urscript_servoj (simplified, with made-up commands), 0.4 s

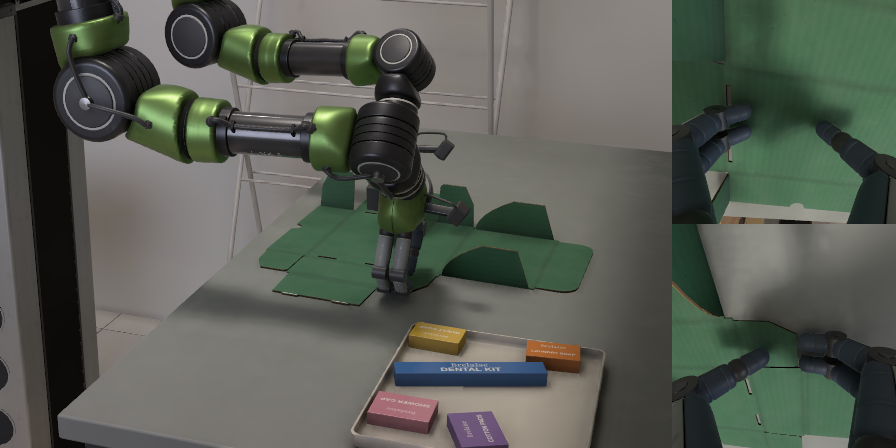R joints 3 4 87 47 -87 94, 502 -143 7, 2 13 -99, -13 -98 -13, 25, tips 0 -22 129, 12 21 131, -12 21 131. L joints -15 0 95 39 -85 99, 454 53 13, 5 0 -100, -7 -100 0, 62, tips 0 40 139, 12 -39 140, -12 -39 140. Torso joints 718. Base. Camera 701 -1410 558, -21 91 -35, 97 23 2
right: servoj([0.0484, 0.0770, 1.5155, 0.8264, -1.5246, 1.6414])
right: rq_move(204)
right: set_thumb([0.000, -0.022, 0.129])
right: set_index([0.012, 0.021, 0.131])
right: set_middle([-0.012, 0.021, 0.131])
left: servoj([-0.2548, -0.0011, 1.6568, 0.6768, -1.4853, 1.7337])
left: rq_move(130)
left: set_thumb([0.000, 0.040, 0.139])
left: set_index([0.012, -0.039, 0.140])
left: set_middle([-0.012, -0.039, 0.140])
set_torso([0.718])
set_base([0.000, 0.000, 0.0000])

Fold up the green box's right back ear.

right: servoj([0.0256, 0.0853, 1.4870, 0.8209, -1.4941, 1.6424])
right: set_thumb([0.000, -0.022, 0.130])
left: servoj([-0.2515, -0.0035, 1.6303, 0.6801, -1.4618, 1.7101])
left: rq_move(126)
left: set_thumb([0.000, 0.041, 0.140])
left: set_middle([-0.012, -0.041, 0.142])
set_torso([0.717])
set_base([0.000, 0.000, -0.0003])
